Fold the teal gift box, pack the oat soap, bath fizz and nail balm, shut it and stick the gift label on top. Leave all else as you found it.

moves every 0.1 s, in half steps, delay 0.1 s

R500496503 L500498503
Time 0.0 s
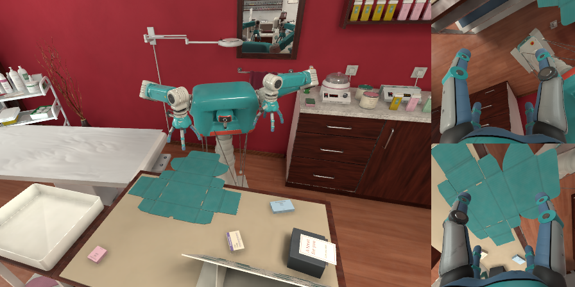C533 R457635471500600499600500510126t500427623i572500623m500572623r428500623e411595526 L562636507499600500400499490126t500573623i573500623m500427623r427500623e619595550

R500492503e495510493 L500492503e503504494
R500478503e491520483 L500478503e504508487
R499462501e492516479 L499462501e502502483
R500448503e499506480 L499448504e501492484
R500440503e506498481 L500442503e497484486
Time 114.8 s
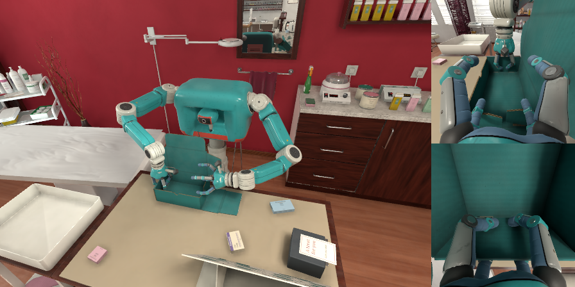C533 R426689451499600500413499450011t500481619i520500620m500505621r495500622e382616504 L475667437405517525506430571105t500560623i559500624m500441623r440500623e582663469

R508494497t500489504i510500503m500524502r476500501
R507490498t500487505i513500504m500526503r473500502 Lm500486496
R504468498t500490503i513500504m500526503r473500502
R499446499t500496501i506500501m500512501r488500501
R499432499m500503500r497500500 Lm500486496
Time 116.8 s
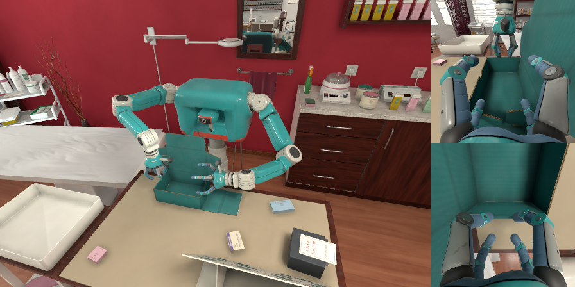C533 R423674452502600499414502449037t500472621i525500620m500522621r478500620e378608508 L475667437405517525507431572106t500559623i559500624m500439623r441500623e582664469

R490502496t500503501i497500501m500500501r500500501 L511484500m500512500r513500500
R493490496t500496503i510500503m500512503r488500503 L538464491t500492500i489500500m500512500r513500500
R504482498t500494503i511500503m500512503r488500503 L565454486501500499500t500496500i489500500m500512500r511500500
R521486498t500494502 L584468483497500489500t500497500i495500500m500506500r505500500
R520494496t500498501 L560486488497500486500t500495500i495500500m500505500r505500500
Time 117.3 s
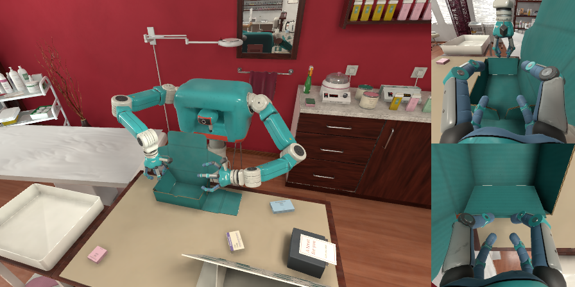C533 R423672451500600500413500450047t500469623i530500623m500529623r471500622e379607507 L485660435405519525505430571078t500547623i544500623m500455623r457500623e592658469

L524496495t500493500i497500500m500504500
R500498500500500500500t500501499 Lt500495499i485500498m500515498r514500498
Lt500498500i498500500m500503500r501500500
Lt500499500
L501498501
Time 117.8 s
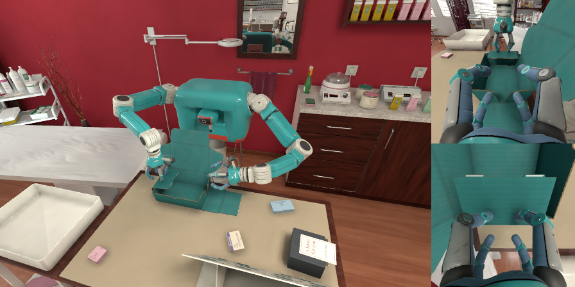C533 R425672451500600500413500450049t500468623i532500623m500531623r468500623e380607506 L491660433406524525501430572064t500540623i537500623m500463623r463500623e593656469

R504500501 L510498498498500496500
R508502500 L524500492497500492500
R511520500 L545510487492500473500i501500500
R510540501 L563522485487502452500
R504558504 L573528483484502441500
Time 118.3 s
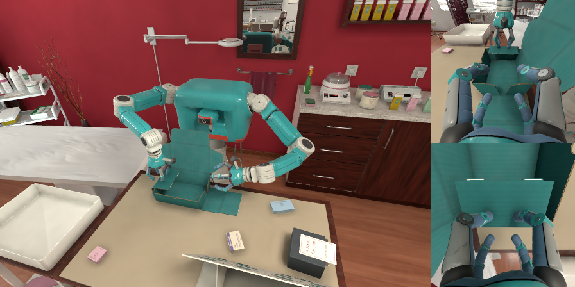C533 R427674450500600499413500450049t500469622i530500622m500531623r468500623e381608505 L498662431411538524491434575065t500540623i539500623m500461623r461500623e598647468

R499576504t500500501i502500502 L571532482481500438500
R492592506t500499502 L559548481482500440500
R496500496500500500500i504500504 L479492499508500515500
Rt500495505i505500506
Ri505500504
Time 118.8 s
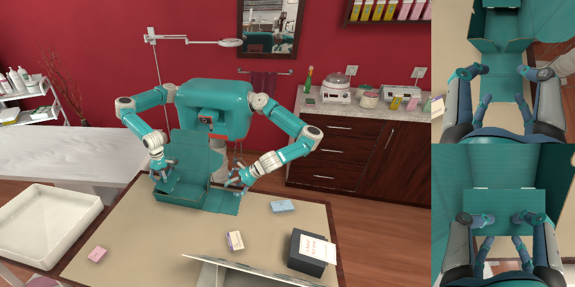C533 R428675448505600497414502450050t500468623i530500622m500531623r468500623e380609506 L506666429422558522478441578065t500540623i540500623m500461623r461500623e600642467

Rt500499501i505500503
L500496503499500501500
R500506500
R500504500t500501499
R499502501
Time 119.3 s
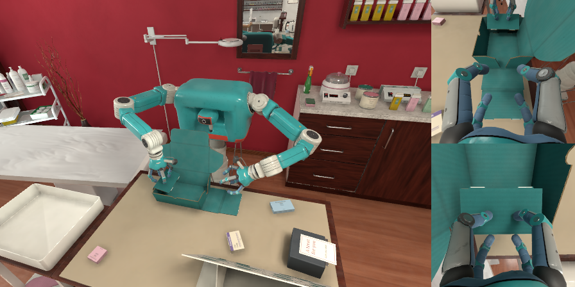C533 R429675449503600496413501450051t500467624i531500624m500531623r468500623e381609505 L506666429421558521479442578065t500540623i540500623m500461623r461500623e600641467

R499500504
R500498503
hold
Ri503500500
R499502501
